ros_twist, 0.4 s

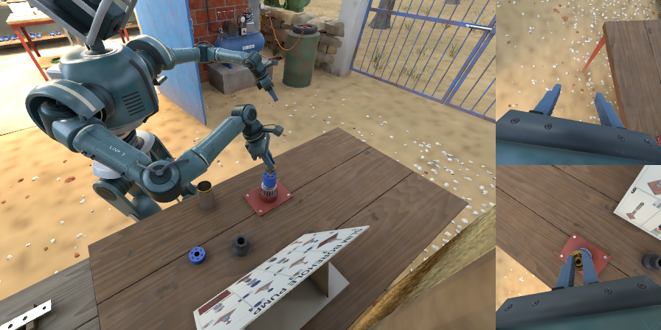R 575 -56 185, 44 0 -90, 1 -100 0, 15. L 532 441 196, 47 20 -86, 40 -91 1, 64. Base. Camera 603 -638 725, -14 71 -69, 98 18 -1

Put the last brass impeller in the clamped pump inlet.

right_twist: {linear: {x: 0.002, y: 0.000, z: -0.060}, angular: {x: 0.00, y: 0.00, z: 0.00}}
right_gripper: {position: 0.008}
left_twist: {linear: {x: 0.000, y: 0.000, z: 0.000}, angular: {x: 0.00, y: 0.00, z: 0.00}}
left_gripper: {position: 0.064}
cmd_vel: {linear: {x: 0.000, y: 0.000}, angular: {z: 0.000}}
